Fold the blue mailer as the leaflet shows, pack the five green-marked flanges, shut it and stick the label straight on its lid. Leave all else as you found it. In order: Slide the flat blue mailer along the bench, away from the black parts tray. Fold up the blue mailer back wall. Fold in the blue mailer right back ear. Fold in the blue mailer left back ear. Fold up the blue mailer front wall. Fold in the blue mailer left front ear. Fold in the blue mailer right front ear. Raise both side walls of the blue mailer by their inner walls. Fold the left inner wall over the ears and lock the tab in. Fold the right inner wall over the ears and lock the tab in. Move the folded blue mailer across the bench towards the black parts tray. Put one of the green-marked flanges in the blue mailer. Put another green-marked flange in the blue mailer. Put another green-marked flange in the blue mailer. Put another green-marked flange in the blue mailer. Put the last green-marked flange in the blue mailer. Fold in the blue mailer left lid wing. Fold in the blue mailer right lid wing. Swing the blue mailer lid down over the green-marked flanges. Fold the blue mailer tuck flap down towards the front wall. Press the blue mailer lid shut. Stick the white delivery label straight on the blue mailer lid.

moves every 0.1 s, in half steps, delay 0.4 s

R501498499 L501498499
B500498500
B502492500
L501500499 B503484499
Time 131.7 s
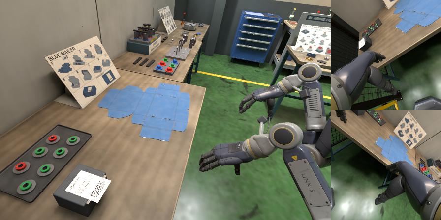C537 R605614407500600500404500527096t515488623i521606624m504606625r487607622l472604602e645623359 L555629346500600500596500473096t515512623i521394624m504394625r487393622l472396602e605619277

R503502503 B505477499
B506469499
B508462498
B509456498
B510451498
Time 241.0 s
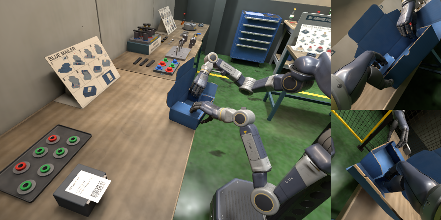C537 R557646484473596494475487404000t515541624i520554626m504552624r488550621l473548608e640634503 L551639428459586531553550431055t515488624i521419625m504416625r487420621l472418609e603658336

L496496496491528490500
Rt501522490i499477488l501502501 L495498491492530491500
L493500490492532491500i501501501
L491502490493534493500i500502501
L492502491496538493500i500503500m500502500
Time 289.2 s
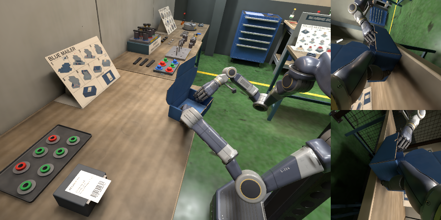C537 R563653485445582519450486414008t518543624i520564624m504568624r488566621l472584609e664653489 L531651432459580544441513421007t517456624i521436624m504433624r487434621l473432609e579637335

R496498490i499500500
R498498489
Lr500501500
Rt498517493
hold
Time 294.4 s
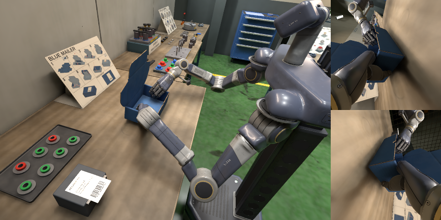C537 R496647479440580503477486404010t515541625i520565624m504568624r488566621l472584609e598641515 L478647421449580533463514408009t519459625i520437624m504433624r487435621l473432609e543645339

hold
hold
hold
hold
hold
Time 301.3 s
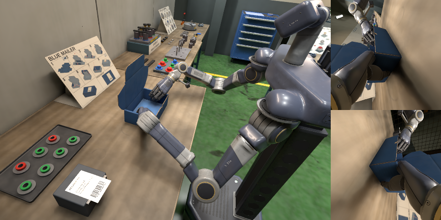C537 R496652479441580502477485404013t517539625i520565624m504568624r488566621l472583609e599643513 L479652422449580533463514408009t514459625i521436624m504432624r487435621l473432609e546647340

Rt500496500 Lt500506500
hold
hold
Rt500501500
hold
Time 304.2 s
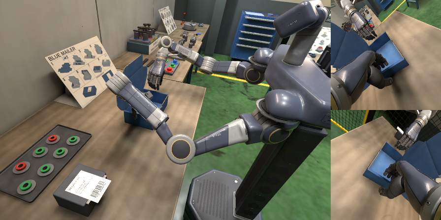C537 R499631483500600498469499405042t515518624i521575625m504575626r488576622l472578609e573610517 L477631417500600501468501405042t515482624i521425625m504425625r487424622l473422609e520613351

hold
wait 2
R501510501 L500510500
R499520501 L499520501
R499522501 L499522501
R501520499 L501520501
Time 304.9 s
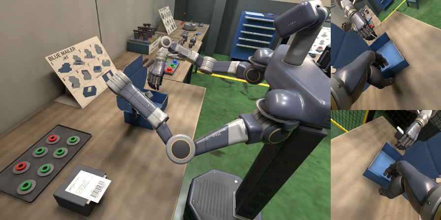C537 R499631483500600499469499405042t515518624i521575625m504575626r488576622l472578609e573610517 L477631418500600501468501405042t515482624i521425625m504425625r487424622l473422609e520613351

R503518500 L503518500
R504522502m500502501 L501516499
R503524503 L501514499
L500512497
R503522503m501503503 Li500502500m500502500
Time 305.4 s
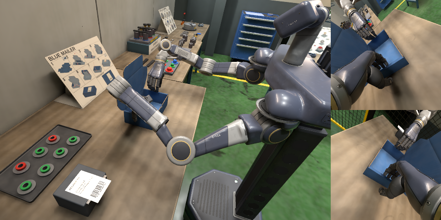C537 R498635483499600498469498405041t515518624i521575625m504574624r488576622l472578609e574613517 L477636418500600501468501405042t515482624i521425625m504425625r487424622l473422609e521615351

R503518503m501503504 L497500497
R503500503m500504504e497486503 L499480499i500503500m500503500r500501500
R503478503i499501500m500504504 L500460497i499504500
R504462502i499500500m500505503 L500450497m500503500
R506452497m500501500 L504450499i499500500m501500500
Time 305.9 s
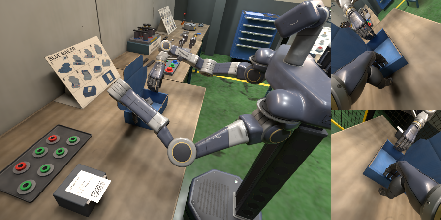C537 R498636483498600497469496405041t515518624i521575625m504573622r488576622l472578609e574614516 L477638418500600501468501405044t515482624i521423625m504423625r487423622l473422609e521616351

R504466499m500498499 L504468499i500499500m500499500
Ri501500500 L503488500
Li501499500
R501500499 L501500499
R504500502 L502500496500498500500
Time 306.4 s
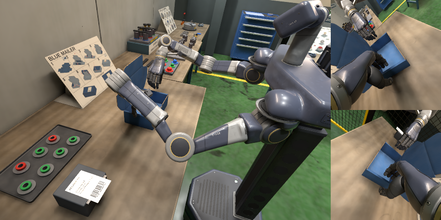C537 R498628483500600499469498405043t515518624i520575625m504578626r488576622l472578609e573609517 L477628418500600501468501405041t515482624i520426625m504425625r487424622l473422609e519611352

R512500513500506500500 L502500485500494500500
R523500531500514500500 L501500469500490500500
R538504550499524501500 L502504449500484500500
R556512560497534503500 L508508432500476500500e522526441
R567516549497542506500 L526516427500470500500e535540429
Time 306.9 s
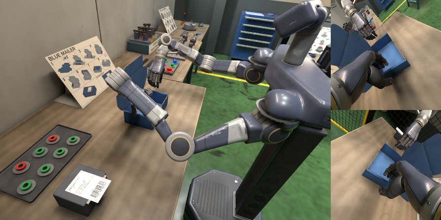C537 R499628484500600499469499405042t515518624i521575625m504576626r488576622l472578609e573608517 L477628417500600501469501405042t515482624i521425625m504425625r487424622l473422609e519611352

R574520530495548507500e602560528 L545524431500468500500
R577524513495550507500 L566532439500466500500
R579526506494550508500 L581536449499464499500
R579526503493550510500 L587538455499464499500
R578526502491550508500 L588538457500466500500
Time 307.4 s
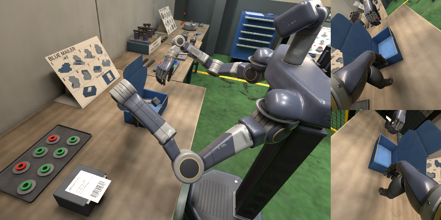C537 R512631497496600497442496419042t515518624i521575625m504576626r488576622l472578609e589617526 L480631402500600501490501400042t515482624i521425625m504425625r487424622l473422609e525618339

R574524500493548507500 L582536459500468500500e587564477
R568522500495544507500 L572530466499472499500e580552486
R551516499497534506500 L553522475500480497500
R533510500497522503500e535526467 L535514484501488499500
R515506502499510499500 L514506492
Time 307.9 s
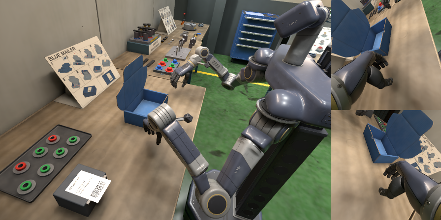C537 R533639499486599494411485456042t515518624i521575625m504576626r488576622l472578609e619638522 L502641388499600501524501403042t515482624i521425625m504425625r487424622l473422609e546639325

R506502500
R501500499500500500500 L501500499497500500500
R501498499
L503498500500500500500
hold
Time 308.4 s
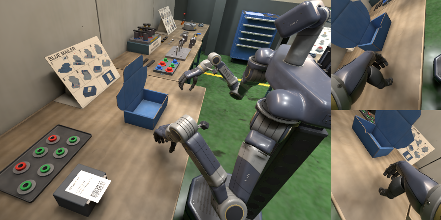C537 R542642499482598496404481478042t515518624i521575625m504576626r488576622l472578609e632649511 L512646383500600502537502407042t515482624i521425625m504425625r487424622l473422609e562649324

R501494499e499494501 L501494499e500494500
R501484499e499484501 L501484499e500484500
R503474500e500474500 L501474499e500472500
R503464500e500464500 L503464500e500464500
R501454499e497456503 L501454499e496456498
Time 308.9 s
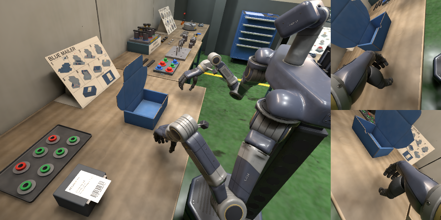C537 R542642499482598495404481478042t515518624i521575625m504576626r488576622l472578609e632649511 L512645383500600501537501407042t515482624i521425625m504425625r487424622l473422609e561649324

R501448499e494452508 L501446499e492452497
R501452499e497456506 L501452499e494456500
R501458499e499460501 L503460500e499460501
R501460499e500460500 L503462500e500460500
R503460500e499460501 L501458499e499458499
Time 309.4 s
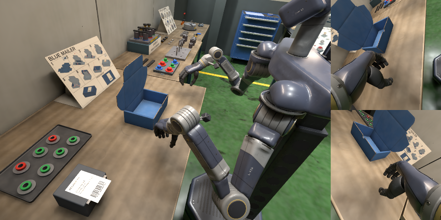C537 R542632499482598496404481478042t515518624i521575625m504576626r488576622l472578609e632641512 L512636383500600501537501407042t515482624i521425625m504425625r487424622l473422609e561640323

R503460500e500460500 L501460499e500460500
R501460499e499460501 L503460500e499460501
R501462499e499462499 L503460500e499462501
R503462500e499462499 L501462499e501462501
R503460500e500460500 L501462499e501460501
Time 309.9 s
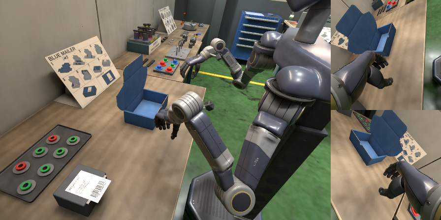C537 R542620499482598495404481478042t515518624i521575625m504576626r488576622l472578609e632629513 L512624383500600501537501407042t515482624i521425625m504425625r487424622l473422609e560629323

R501458499e499458501 L501458499e500458500
R501458499e499458501 L503458500e500458500
R501460499e499460499 L503460500e500460500
R503460500e497460500 L501460499e499460501
R503458500e499460501 L501458499e497460500
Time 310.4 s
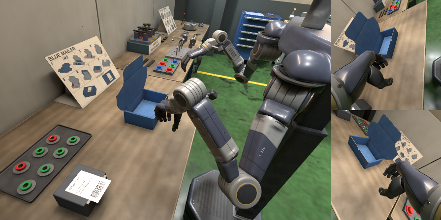C537 R542610499482598495404481478042t515518624i521575625m504576626r488576622l472578609e632618513 L512613383500600501537501407042t515482624i521425625m504425625r487424622l473422609e560618323

R501460499e500460500 L501460499e500460500
R501460499e500460500 L503460500e500460500
R503462500e499462499 L503462500e501462501
R503468500e502466493 L501468499e506466503
R501478499e503474492 L501478499e508474503
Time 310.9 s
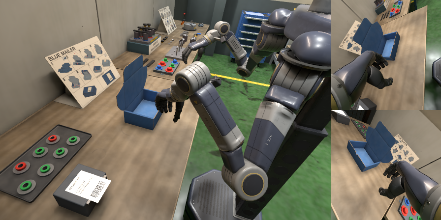C537 R542598499482598495404481478042t515518624i521575625m504576626r488576622l472578609e632607513 L512602383500600501537501407042t515482624i521425625m504425625r487424622l473422609e560607323

R501490499e502486496 Le504486502
Re500496500
hold
hold
B502500500
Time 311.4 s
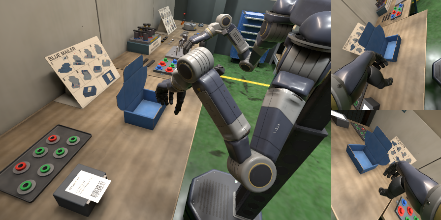C537 R542591499482598495404481478042t515518624i521575625m504576626r488576622l472578609e632598511 L512594383500600501537501407042t515482624i521425625m504425625r487424622l473422609e561597324

B508502500
B518505500
B529509500
B538511499
B546513499
B551514499
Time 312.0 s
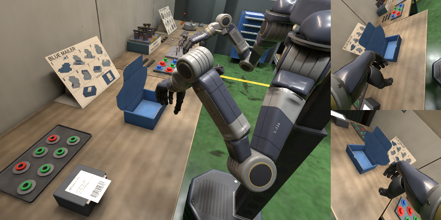C537 R541590499481598495404481478042t515518624i521575625m504576626r488576622l472578609e631597511 L512594383500600501537501407042t515482624i521425625m504425625r487424622l473422609e560597324

B553515500
B554515500
B552515499
B548514499
B542512500
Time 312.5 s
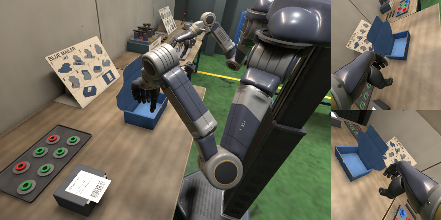C537 R518591500482598495404481479042t515518624i521575625m504576626r488576622l472578609e609597512 L488594384500600501537501407042t515482624i521425625m504425625r487424622l473422609e537597325

B534509500
B525507499
B515504499
hold
hold
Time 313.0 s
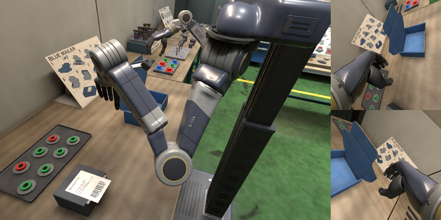C537 R489591500482598496404481479042t515518624i521575625m504576626r488576622l472578609e581597513 L459594385500600501537501407042t515482624i521425625m504425625r487424622l473422609e509597325

hold
hold
hold
hold
Lt500502501i500497501m500502499
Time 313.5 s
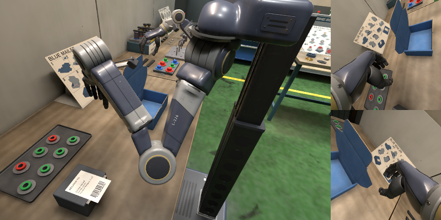C537 R483590501482598496404481479042t515518624i521575625m504576626r488576622l472578609e573597513 L453594386500600501537501407042t515482624i521425625m504425625r487424622l473422609e501597326

Lt500510502i498488502m500516490r500508498l500504500
Lt500521501i496481501m501526474r501525482l503522494
R504498499 L504498499t500523499i495476498m502527459r503535458l506536477
Lt500520497i496482496m502515462r503524452l506533457
Lm501505481r502509466l503516462
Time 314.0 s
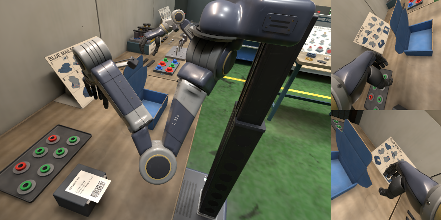C537 R482591501482598496404481479042t515518624i521575625m504576626r488576622l472578609e573597513 L452594386500600501537501407043t515483624i521424626m504425625r487424622l473422609e501597326

Lm500502493l500502476
Lm500500496r500500495
hold
Ll500500498
hold
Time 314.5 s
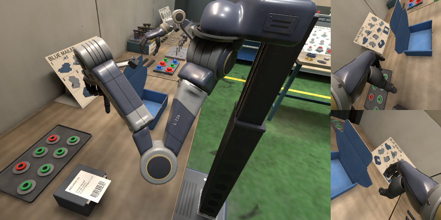C537 R483590501482598496404481479042t515518624i521575625m504576626r488576622l472578609e573597513 L452594386500600501537501407069t515511623i516398625m506456578r490460569l479462566e501597326

Lt500497501i499500500
L497502494500498500500t500486501i500508500
L491508490500494500500t500484501i500511500
L478518479500488500500t500488499i500510497
L466526469500480500500t500492494i500510488
L452534460500474500500t501489486i501512482
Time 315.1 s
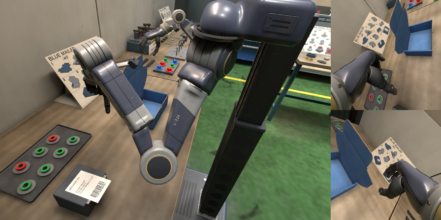C537 R483590501482598496404481479042t515518624i521575625m504576626r488576622l472578609e573597513 L453594386500600501537501407069t515512623i515399625m506456574r490460566l478461560e501597326

L441542451500468500500t500490484i501510486
L436548445499466501500t500493489i500503493
L434550444499464501500t500496495i500502499
L432548443499462501500t500497499i500503499m500500499r500500499
L432548443500462500500t500498499i500501500m500500499e503500500
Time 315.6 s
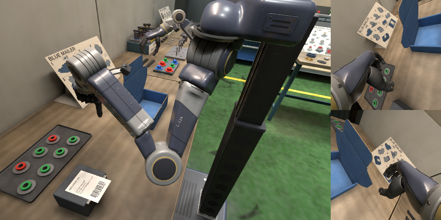C537 R483590501482598496404481479042t515518624i521575625m504576626r488576622l472578609e573597513 L444600379500600501550501413038t516491618i516419614m506456574r490460566l478461560e505599327

L432548443501464501500m501500500e497498500
L433548442500464503500m500500501e493498501
L432548443499464501500
L432548443499462501500
L430548445499462501500
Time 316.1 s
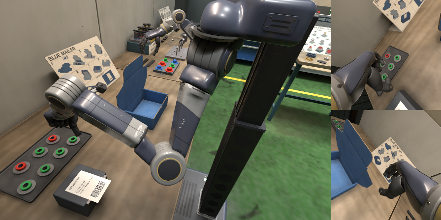C537 R483590501482598496404481479042t515518624i521575625m504576626r488576622l472578609e573597513 L424615362501600501578500438026t516482607i516425607m506456574r490460566l478461560e507601328

L431548446499464501500
L436550448500466503500
L441552451498468504500
L451550461497472503500
L463544472500478503500
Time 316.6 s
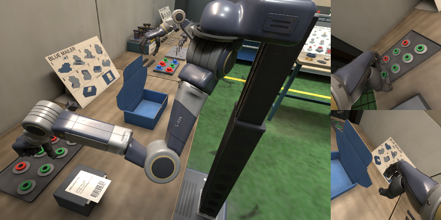C537 R483590501482598496404481479042t515518624i521575625m504576626r488576622l472578609e573597513 L407628348501600501594499465026t516482607i516424608m506456575r490460566l478461559e503599329

L477536481500486503500
L489526491
L496514498
hold
L503498500
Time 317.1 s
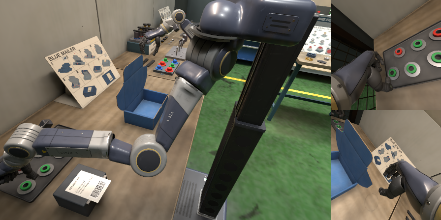C537 R483590501482598496404481479042t515518624i521575625m504576626r488576622l472578609e573597513 L392642336501600501600499491026t516482607i516424608m506456575r490460566l478461559e495596331

L503498500
hold
L503504500
L504514502
L506526503
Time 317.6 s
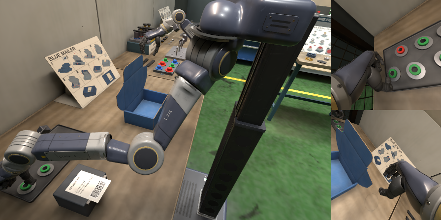C537 R483590501482598496404481479042t515518624i521575625m504576626r488576622l472578609e573597513 L390646335500600500600500494026t516482607i516424608m506456575r490460566l478461559e494596332

L506536503e500502503
L506536503
L504530502
L501520501
L501512501
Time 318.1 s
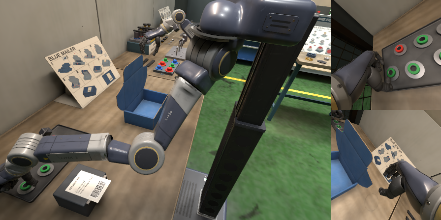C537 R483590501482598496404481479042t515518624i521575625m504576626r488576622l472578609e573597513 L390650335500600500600500494026t516482607i516424608m506456575r490460566l478461559e494597333

L503510500
Lt501501500
hold
hold
Li500501500
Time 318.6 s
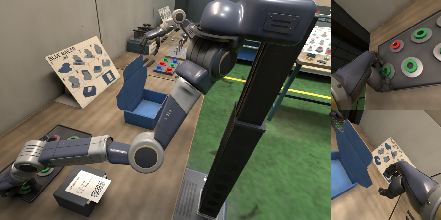C537 R483590501482598496404481479042t515518624i521575625m504576626r488576622l472578609e573597513 L391656336500600500600500494026t516481606i516424608m506456575r490460566l478461559e494597333

L503506500t501496500i501505500
L503504500
Li500501500
L506502500t500500501
Lt500498500i500503499m500500499
Li501505499m500500497r500499498l501499498
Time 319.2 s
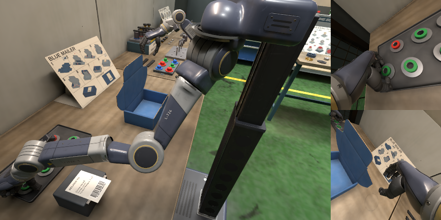C537 R483590501482598496404481479042t515518624i521575625m504576626r488576622l472578609e573597513 L391656336500600500600500494026t516481606i516425608m506456575r490460566l478461559e494597333

Li501506499r500500497
Lt501497499m500500497l501500497
Lm500500497r500500498l500500498
hold
Lr500499499
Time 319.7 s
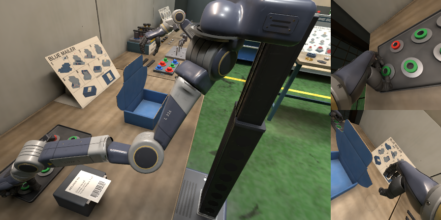C537 R483590501482598496404481479042t515518624i521575625m504576626r488576622l472578609e573597513 L390656336500600500600500494022t516479606i516427607m506456573r490460565l478461559e494597333

L504498499
L504494499
L503486500t500497499i501504499
L504464502t500496500i500504500m500500499r499500499l500500499
L510444507500504500500t500496500i500504499m500500498r499499498
L527438521500514500500t500495499i500504499l500499498
